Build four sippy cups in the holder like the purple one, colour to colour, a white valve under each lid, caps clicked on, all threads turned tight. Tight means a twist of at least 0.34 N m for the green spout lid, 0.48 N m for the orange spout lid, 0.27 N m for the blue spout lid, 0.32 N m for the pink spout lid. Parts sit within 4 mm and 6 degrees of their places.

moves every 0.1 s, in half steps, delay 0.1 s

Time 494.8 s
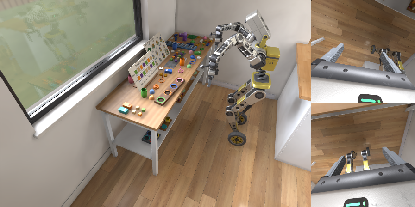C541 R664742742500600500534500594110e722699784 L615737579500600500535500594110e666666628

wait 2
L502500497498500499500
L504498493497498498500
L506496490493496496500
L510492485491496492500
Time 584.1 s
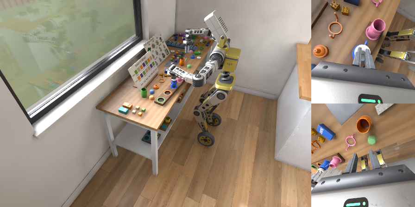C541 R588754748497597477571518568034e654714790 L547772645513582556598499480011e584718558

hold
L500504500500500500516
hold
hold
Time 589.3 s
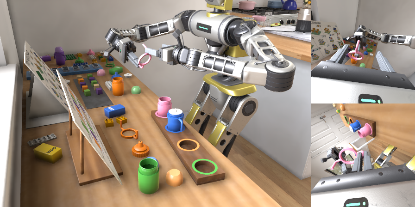C525 R484590545562542434490588546006e480577647 L500568532433500574574500567084e596570449

R523464491465504464500
R517470494474502473500
R511480494481502480500
R506490497
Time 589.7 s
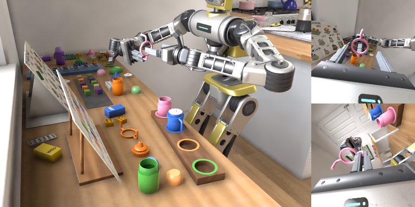C525 R489582544567507426515596523006e485586648 L500568532433500574574500567084e595570449

hold
R500500500500500500500
hold
L496500501
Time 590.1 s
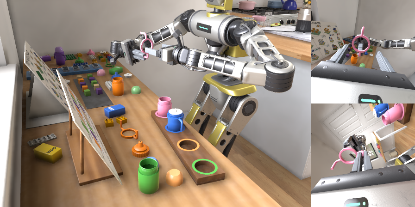C525 R490581543566501425520596518006e486589648 L500568532433500574574500567084e595570449

L483498508503506496500
L470498516509512491500e454518504
L466500521509510491500e450522507
L471500522507506493500e455516508
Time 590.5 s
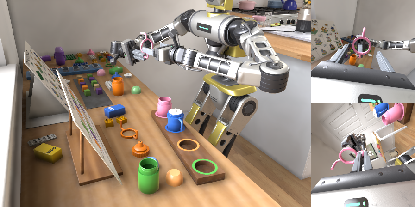C525 R490581543566501425520596518006e486588648 L496568534436500577577495564084e590572450

Re504506497 L477500523e460506505
L483500521e468498504
L489500512
L496500503
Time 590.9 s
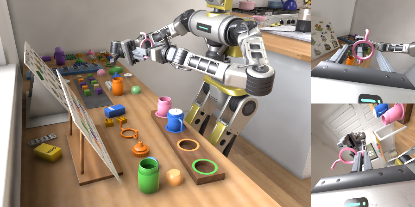C525 R490581543566501425520596518006e486589648 L491568539439499579579491561084e581573451

hold
L500500500500500500460
L500500500500500500460
L500500500500500500460
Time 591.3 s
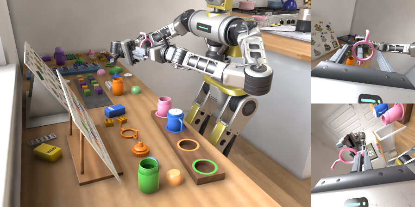C525 R490581543566501425520596518006e486589648 L491568540438500579578491561076e581573451

L500500500500500500490
R500500500500500500528 L500500500500500500490
L500500500500500500490
hold
